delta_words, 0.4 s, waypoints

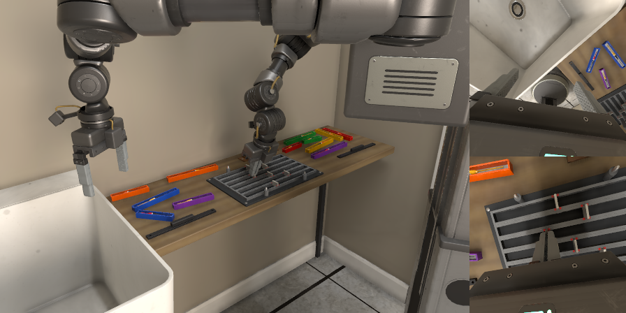R 52 568 1158, -22 93 29, 80 0 60, 3. L -282 372 739, 0 100 0, 33 0 94, 110. Base. Camera 597, -1 41 91, 100 2 0

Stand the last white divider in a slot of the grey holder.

R down 5 tipright 1 close 3 L right 0 B500500500
